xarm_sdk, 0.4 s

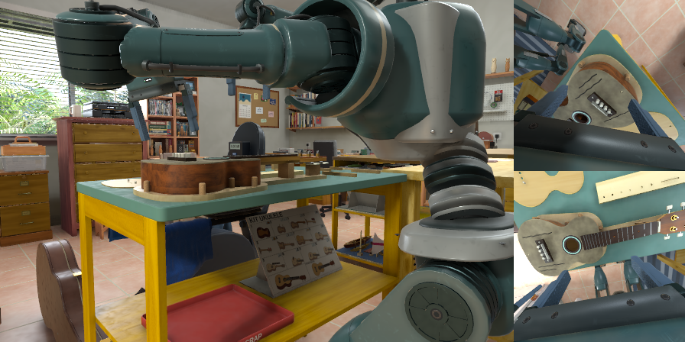R 413 51 1088, 0 0 -100, 0 -100 0, 110. L 394 300 985, -4 -25 -97, 86 48 -16, 110. Base. Camera -276 668 962, 73 -68 -8, -68 -73 0
right.set_servo_cartesian([413.5, 51.1, 1087.6, 180.0, -0.1, 0.0])
right.set_gripper_position(850)
left.set_servo_cartesian([393.9, 299.5, 984.6, -170.8, 11.6, 121.0])
left.set_gripper_position(850)
base.move(0.0, 0.0, 0.0)

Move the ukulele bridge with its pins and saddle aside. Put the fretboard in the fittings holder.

right.set_servo_cartesian([413.6, 51.0, 1087.9, 180.0, 0.0, 0.0])
left.set_servo_cartesian([425.9, 258.2, 997.4, -177.6, 5.7, 99.3])
